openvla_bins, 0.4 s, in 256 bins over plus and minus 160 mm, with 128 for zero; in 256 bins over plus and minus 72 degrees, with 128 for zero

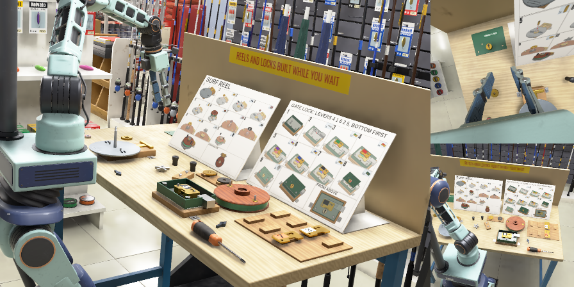R -199 -168 2215, 12 89 44, 61 28 -74, 48. Base. Camera 1480, 9 -96 -27

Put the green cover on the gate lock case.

158 154 192 132 113 119 89 128 128 128
